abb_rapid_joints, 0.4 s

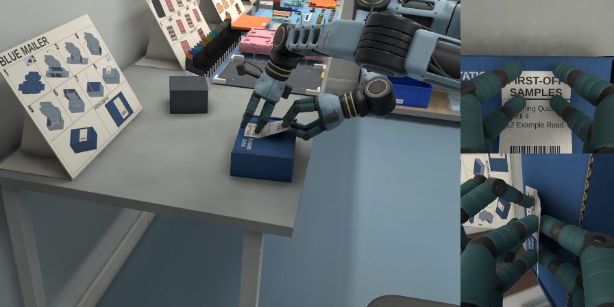R joints 95 18 -119 120 -165 88 118, 510 -17 90, 91 5 -40, -40 -2 -91, 0, tips 19 -4 131, 19 7 130, -19 6 130, -19 -5 129. L joints 104 3 -115 67 -87 66 -22, 595 -11 84, 34 2 -94, 5 -100 0, 27, tips 19 21 131, 19 -22 131, -19 -19 130, -19 21 130. Torso joints 621. Base. Camera 445 1103 592, 16 -87 -47, -98 -20 4
T_ROB_R: MoveAbsJ [95.0,18.0,-119.2,119.7,-164.6,87.9,117.6], vmax, fine, tool0;
T_ROB_R: g_MoveTo 0.0;
T_ROB_R: Set_thumb [18.9,-4.2,130.7];
T_ROB_R: Set_index [18.6,7.1,130.0];
T_ROB_R: Set_middle [-18.6,6.4,129.7];
T_ROB_R: Set_ring [-18.6,-5.4,129.5];
T_ROB_L: MoveAbsJ [103.9,2.7,-114.5,67.3,-86.7,65.5,-21.7], vmax, fine, tool0;
T_ROB_L: g_MoveTo 26.7;
T_ROB_L: Set_thumb [18.9,21.3,130.7];
T_ROB_L: Set_index [18.6,-21.5,131.1];
T_ROB_L: Set_middle [-18.6,-19.0,130.2];
T_ROB_L: Set_ring [-18.6,20.5,130.3];
Set_torso [620.7];
Set_base [0.0,0.0,0.0];

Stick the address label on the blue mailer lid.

T_ROB_R: MoveAbsJ [95.1,18.0,-119.1,119.6,-164.5,87.7,117.6], vmax, fine, tool0;
T_ROB_R: Set_thumb [18.8,6.0,125.9];
T_ROB_R: Set_index [18.6,-6.2,123.3];
T_ROB_R: Set_middle [-18.6,-5.7,123.7];
T_ROB_R: Set_ring [-18.6,5.2,124.1];
T_ROB_L: MoveAbsJ [103.8,3.4,-115.0,69.5,-87.3,64.8,-20.0], vmax, fine, tool0;
T_ROB_L: g_MoveTo 26.6;
T_ROB_L: Set_thumb [18.8,21.2,130.6];
T_ROB_L: Set_index [18.6,-21.5,131.0];
T_ROB_L: Set_middle [-18.6,-22.6,131.5];
T_ROB_L: Set_ring [-18.6,21.6,131.1];
Set_torso [619.9];
Set_base [-0.1,0.1,0.0];
